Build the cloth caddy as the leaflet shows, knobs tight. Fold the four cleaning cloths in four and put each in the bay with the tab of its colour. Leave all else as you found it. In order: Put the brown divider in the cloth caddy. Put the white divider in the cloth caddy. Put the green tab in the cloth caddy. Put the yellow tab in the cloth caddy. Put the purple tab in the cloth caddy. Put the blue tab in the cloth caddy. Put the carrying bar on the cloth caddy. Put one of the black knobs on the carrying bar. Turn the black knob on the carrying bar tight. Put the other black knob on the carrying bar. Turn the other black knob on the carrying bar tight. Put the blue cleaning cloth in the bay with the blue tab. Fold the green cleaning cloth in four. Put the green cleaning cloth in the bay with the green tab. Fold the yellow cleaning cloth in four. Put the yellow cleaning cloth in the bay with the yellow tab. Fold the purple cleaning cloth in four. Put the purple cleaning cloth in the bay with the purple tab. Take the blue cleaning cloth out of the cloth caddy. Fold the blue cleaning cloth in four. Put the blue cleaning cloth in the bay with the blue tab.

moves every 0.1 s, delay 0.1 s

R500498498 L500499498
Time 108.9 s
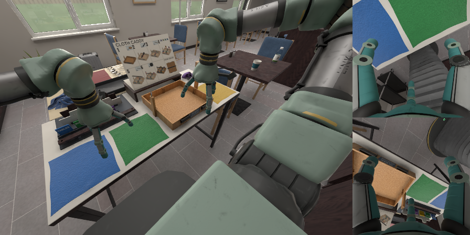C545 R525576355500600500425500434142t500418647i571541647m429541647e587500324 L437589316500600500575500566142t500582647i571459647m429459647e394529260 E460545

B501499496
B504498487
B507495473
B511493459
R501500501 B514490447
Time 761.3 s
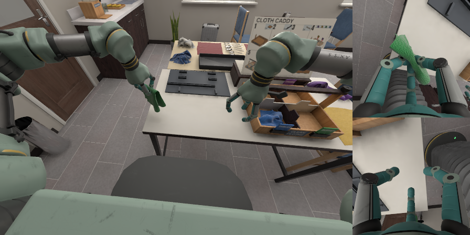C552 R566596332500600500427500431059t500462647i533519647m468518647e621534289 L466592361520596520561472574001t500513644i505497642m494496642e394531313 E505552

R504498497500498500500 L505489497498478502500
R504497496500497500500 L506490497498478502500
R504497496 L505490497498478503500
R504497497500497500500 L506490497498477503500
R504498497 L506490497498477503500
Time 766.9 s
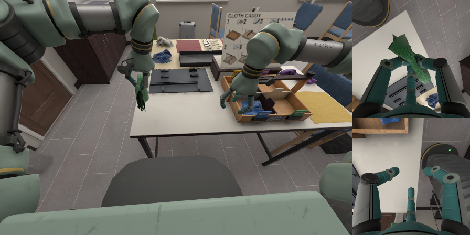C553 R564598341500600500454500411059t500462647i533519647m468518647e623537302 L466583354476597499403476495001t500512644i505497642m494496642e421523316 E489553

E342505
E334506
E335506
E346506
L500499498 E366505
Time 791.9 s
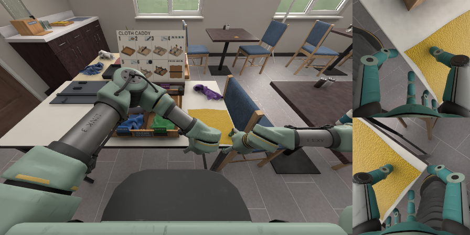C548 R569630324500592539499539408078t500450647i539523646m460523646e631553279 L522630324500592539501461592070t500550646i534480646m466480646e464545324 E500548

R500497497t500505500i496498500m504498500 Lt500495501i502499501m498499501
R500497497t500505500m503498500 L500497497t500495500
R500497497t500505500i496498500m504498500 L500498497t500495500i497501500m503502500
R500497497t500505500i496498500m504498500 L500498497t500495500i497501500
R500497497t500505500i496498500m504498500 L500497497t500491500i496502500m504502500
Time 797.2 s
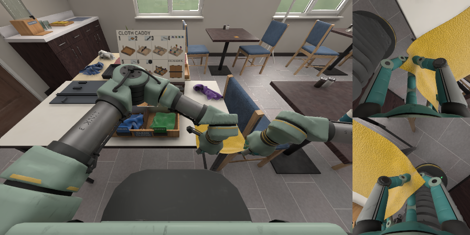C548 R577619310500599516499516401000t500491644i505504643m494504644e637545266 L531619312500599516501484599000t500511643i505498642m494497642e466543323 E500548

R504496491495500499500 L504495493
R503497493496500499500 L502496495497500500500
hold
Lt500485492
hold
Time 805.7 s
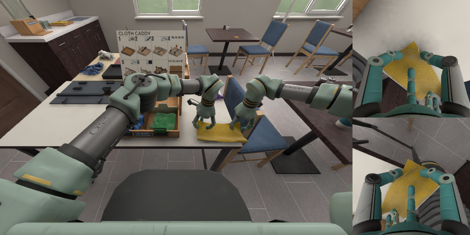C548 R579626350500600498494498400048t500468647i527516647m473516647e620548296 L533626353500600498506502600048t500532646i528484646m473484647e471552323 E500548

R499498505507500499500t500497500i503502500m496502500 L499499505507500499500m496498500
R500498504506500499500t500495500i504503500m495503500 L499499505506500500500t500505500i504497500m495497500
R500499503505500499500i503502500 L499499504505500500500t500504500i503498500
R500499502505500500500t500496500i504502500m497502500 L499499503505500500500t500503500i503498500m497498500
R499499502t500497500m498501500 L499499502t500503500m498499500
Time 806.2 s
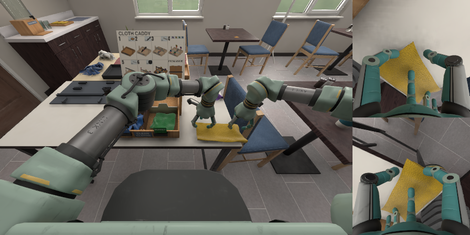C548 R580626352501600507494507400061t500462647i533519647m467519647e621548295 L533626356500600507506493600062t500539647i533481646m466481647e470551323 E500548

R499498502503500500500m498501500 L499499502503500499500i502499500
R499498501 Lt500501500
R499498500502500500500 L499498500502500500500
hold
L499498499
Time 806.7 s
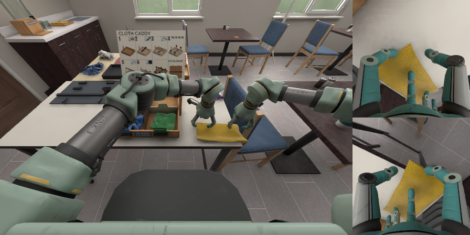C548 R579626353500599510494510401066t500459647i535520647m465520647e622549294 L533626357501600510506490599065t500541646i535480646m465480647e469551323 E500548

hold
hold
R499496499 L499496499
R499492499t500498500i502501500m499501500 L499493498t500501500i501499500m498499500
R499487499 L499488498
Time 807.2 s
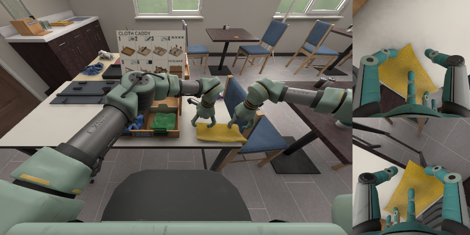C548 R580625353500599511494511401066t500459647i535520647m465521647e622548294 L533625357500599510506490599066t500541646i535480646m465480647e470551323 E500548

R499483499t500497500i502501500m498501500 L500485498t500502500i502499500m498499500
R500482497500497500500i502501500m498501500e500489499 L499482497
R501482496500494500500t500497500i503502500m497502500 L499481495499499499500
R502484494500488500500 L497480492498497499500
R502485492501483500500t500497500i503502500m496502500 L496480490497494499500
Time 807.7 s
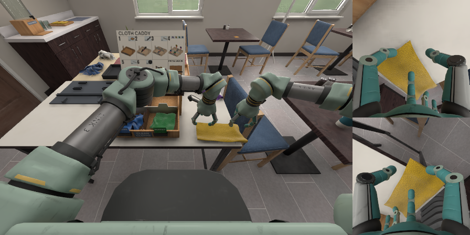C548 R580620353500599511497511401073t500455647i538522647m462522647e622545293 L533620356501599510506490599069t500543646i537479646m463479647e469547323 E500548

R503487490501480500500 L495480488497492500500
R503489489501478500500t500497500i503502500m497502500 L494481486497491500500
R504489489501477500500m498501500 L494481485497491500500
R504490490501477500500t500496500i503502500m497502500 L494482485496491500500
R504489490502477500500 L494482485496492500500
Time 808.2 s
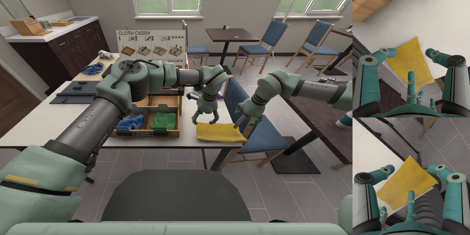C548 R581616350497599511523512403081t500452647i542524647m458524647e625543289 L532613352500600506496494600069t500543646i537479646m463479647e467543324 E500548

R504490490502477500500t500496500i503502500m497502500 L494482486496492500500
R503490490501478500500t500498500 L494483486496492500500
R503491491501479500500t500498500i502501500m498501500 L495484487497492500500
R502492492501483500500 L496487489497494500500
R501493494501487500500 L496489491498496500500
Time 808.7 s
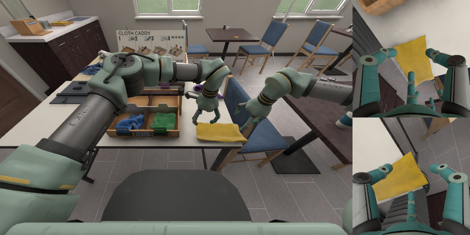C548 R583612346493599512551514415089t500447647i545526647m455526647e629541284 L530607347500600501485499599069t500543646i537479646m463479647e464538324 E500548

R501495495i501500500
hold
L498497498500499500500
hold
hold
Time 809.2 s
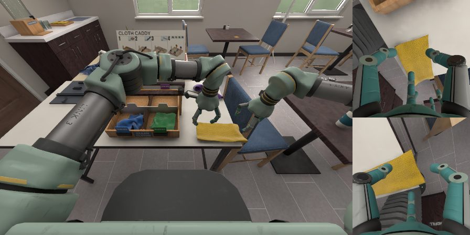C548 R583611346492599512557514419089t500447647i546526647m455526647e629541283 L530605345500600500483500599069t500543646i537479646m463479647e463537324 E500548

hold
R499499499500498501500 L497498497
R499500499501496502500 L494497496
R500502498502493504500 L491495494
R500503498503490505500 L488494493
R501504497504487506500 L485492490
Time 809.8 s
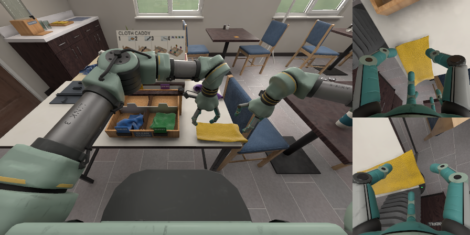C548 R583612346489599512560516422089t500447647i546526647m455526647e630542281 L528605345500600500482500598069t500543646i537479646m463479647e461536324 E500548

R502504497504485507500 L482491489
R502505497504484508500 L480490488
R502505498504484508500m499500500 L478490487
R501506498505484508500 L477490487
R501505498505484508500 L477489487
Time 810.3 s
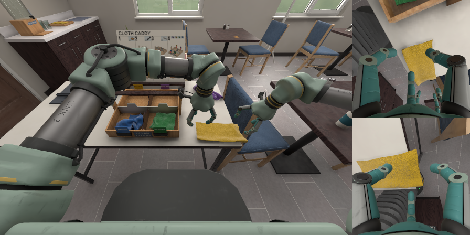C548 R584614345477596514572526436090t500447647i546526647m454526647e633545277 L522602341500600500482500598070t500543646i537479646m463479647e452534325 E500548

R501505498505484508500 L477489487
R502505498505484508500 L477489486
R501505497505483508500 L477489486
R502505498505483508500 L477489486
R501505497504483508500 L476489487e477497499
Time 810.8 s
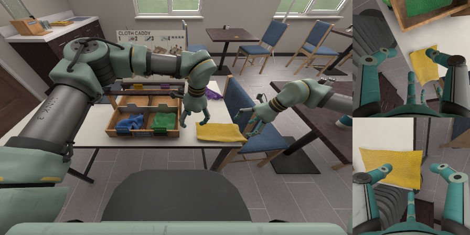C548 R584617345465593513581537454090t500447647i546526647m454526647e635549273 L513598336500600500482500598070t500543646i537479646m463479647e443530325 E500548

R501506498504484508500t500499500i501501500 L476490488
R501506498504484508500 L475492490500501500500
R501506498505484508500 L474493492500502500500
R502505498505484508500 L473494493500503500500
R501505498505483508500 L472495494500503500500
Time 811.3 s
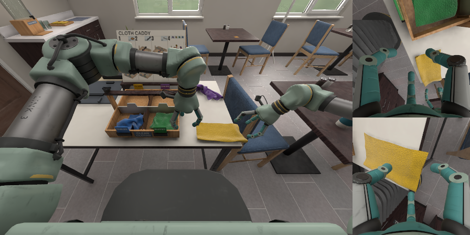C548 R586615342453588510583548473091t500446647i546527647m454526647e635548270 L505591331500600500484500599070t500543646i537479646m463479647e435525323 E500548

R501506498505483508500 L472496495500504500500
R501507498505484508500 L472497495
R501509498504487507500 L472497496499504500500
R501510499503491505500e495505511 L472496496
R500513499501494503500 L472496495500503500500
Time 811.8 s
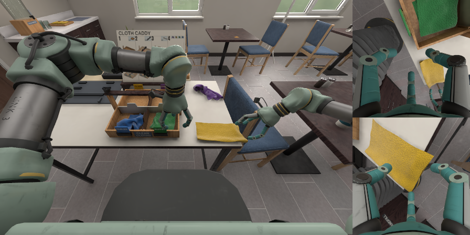C548 R586618341443582504581558493091t500446647i546527647m454526647e634551272 L495590330500600500489500599070t500543646i537479646m463479647e424524321 E500548

R499514499 L472496495500503500500
R499516499 L472496495500504500500
R499517498 L472496495500504500500
R499518498 L472496495500504500500
R499517499 L472497495500503500500
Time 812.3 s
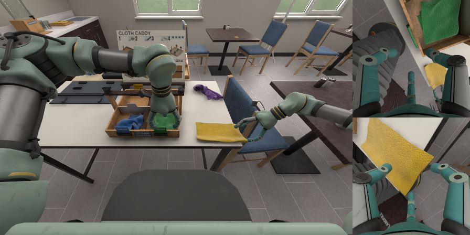C548 R586628343441581501581559497091t500446647i546527647m454526647e633556277 L486593330500600500492500600070t500543646i537479646m463479647e416527320 E500548

R499516499 L472497496500503500500
R499515499 L473497496500503500500
R499513499 L474496496500503500500
R499511499 L475496495500503500500
R499507499 L477496496500503500500
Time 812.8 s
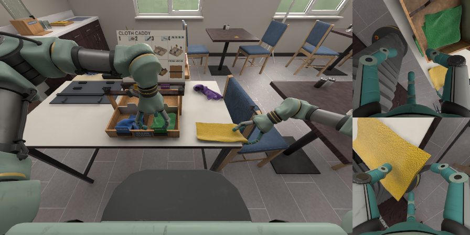C548 R586635343441581501581559497091t500446647i546527647m454526647e632559278 L475592329500600500496500600070t500543646i537479646m463479647e405527315 E500548

R499505499 L480497496500503500500
R499503499 L483498497
R499502499 L487498497
hold
L495499498
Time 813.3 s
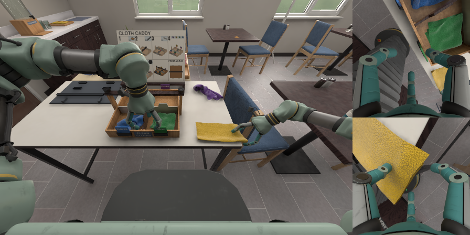C548 R586637344441581502581559497091t500446647i546527647m454526647e632560279 L468592328500600500499500600070t500543646i537479646m463479647e399526312 E500548

hold
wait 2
Rm501500500
R498498499t500505500i494496500m507496500
R497497499t500503500i497498500m503498500
R496496499t500505500i494497500m505497500
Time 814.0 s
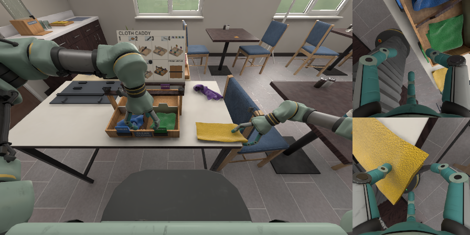C548 R586637343441580502580559497086t500447647i544525647m457525647e632560279 L467592328500600500499500600070t500543646i537479646m463479647e399526312 E500548

R496496499t500514499i486492498m514492498
R496496499t500505500i496497500m504498500
R497496499t500505500
R497497499t500505500i496498500m503498500
R496497499t500503500i499500500m500500501
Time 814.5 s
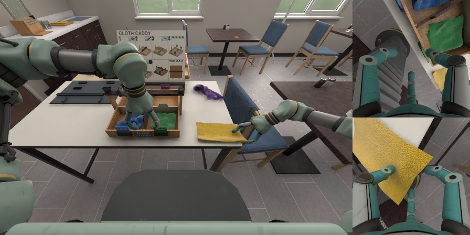C548 R585636344441581502580559497071t500454646i537521646m464521646e632560279 L468592328500600500499500600070t500543646i537479646m463479647e399526312 E500548

R496497499t500504499i494497499m506497499
R496496499t500512498i487492497m514492497
R496496499t500505500i498499500m503499500
R496496499t500504501
R497497499t500504500i497498500m504498500
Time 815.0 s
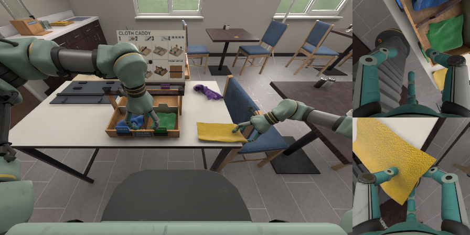C548 R583635344441581502580559497053t500461646i528516645m473516646e632559279 L468592328500600500499500600070t500543646i537479646m463479647e399526312 E500548

R497497499t500513497i483490495m517490494
R496496499t500520494i473485489m526484488
Rt500522493i476486488m524486488
R497497498t500518494i484491492m516491492
Rt500510498i495497500m505497501
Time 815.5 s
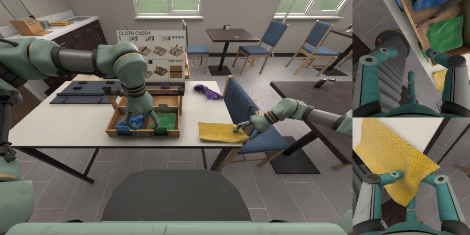C548 R582634344440580502580560497007t500478642i506503637m494502636e632559279 L467592328500600500499500600070t500543646i537479646m463479647e399526312 E500548

R499499499t500503501i500501504m500502504
R499499499500500499500t500500502i502503504m497503505
R499499499i502503503
R499498499t500501501i504503503m495503503
R500497499t500482503i494497502m506497502
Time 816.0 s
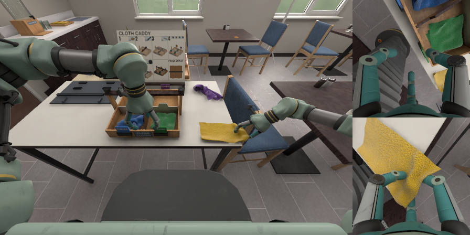C548 R582633344441580502580560497009t500480644i508504642m493504642e632559279 L468592328500600500499500600070t500543646i537479646m463479647e399526312 E500548

Rt500489500i475486493m523487493
R500495499t500494499i474485491m525486491
R499494498t500505497i475486486m524486486
R496493498t500501499i479491487m522490487
R495492499t500498503i503506500m497506500
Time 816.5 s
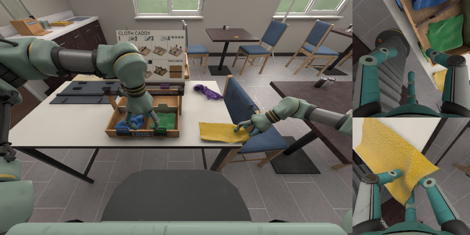C548 R584633344442581502581559497010t500471643i505498648m495498647e632558278 L467592328500600500499500600070t500543646i537479646m463479647e398526312 E500548

R494491499t500505503i507509499m493509499
R495491499
R497492499t500511500i503503499m497503499
R499492499t500512500
R499492499t500504500i496498500m504498500
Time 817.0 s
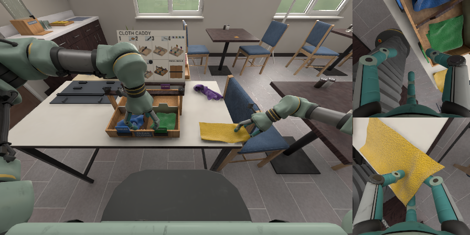C548 R583630344441581502581559497014t500479646i511506647m490506646e633557278 L467592328500600500499500600070t500543646i537479646m463479647e399526312 E500548

R499492499t500504500
R498491499t500505500i495498500m504497500
Rt500504500i495497500m504497500
Rt500505500i495497500m504497500
Rt500505500i494497499m505497499
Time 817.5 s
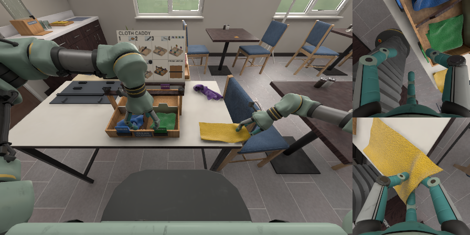C548 R582628344441581502581559497003t500486647i506503648m493504647e633556277 L467592328500600500499500600070t500543646i537479646m463479647e399526312 E500548

Ri494497499m506497499
Rt500507499
Rt500510495i486492491m513492492
Rt500519490i476486482m523486483
Rt500526484i468481473m531482474
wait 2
R500497499
R502496499
R504494499500500499500
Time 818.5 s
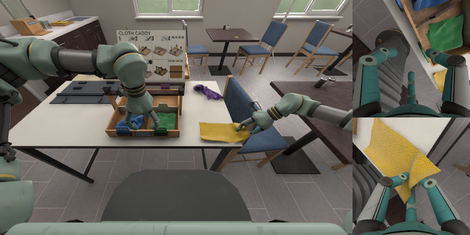C548 R582628344441581502581559497000t500488648i505503649m495503648e633556277 L468592328500600500499500600070t500543646i537479646m463479647e399526312 E500548

R506493499500500498500
R507492498500500497500
R508491498500500497500
R508491498500500497500
R509491498500500497500
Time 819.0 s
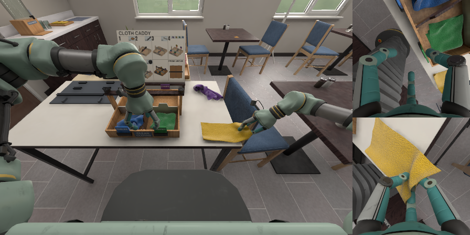C548 R585626343443582502582557497000t500488648i505503649m495503648e634555276 L468592328500600500499500600070t500543646i537479646m463479647e399526312 E500548

R509490498500500497500
R510490498500500497500
R510490498500500497500
R510491498500500497500
R510491499500500497500
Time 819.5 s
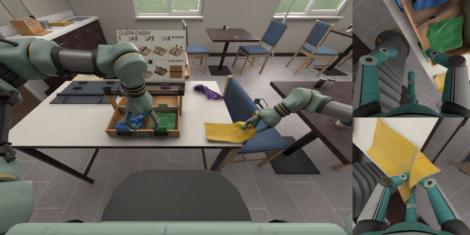C548 R589623343446584502584554497000t500488648i505503649m495503648e634553275 L468592328500600500499500600070t500543646i537479646m463479647e399526312 E500548

R510491499
R510491499500500498500
R510491498500500498500
R511491498500500497500
R511491498500500497500
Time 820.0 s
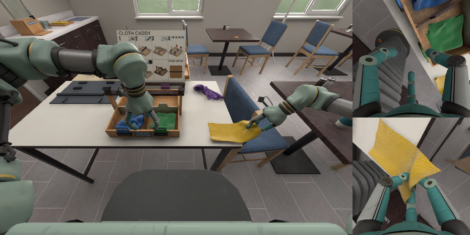C548 R593620343448586502586552497000t500488648i505503649m495503648e635552274 L468592328500600500499500600070t500543646i537479646m463479647e399526312 E500548

R511491498500500497500
R510492499
R509492499500500498500
R508493499500500498500
R507493498500500498500
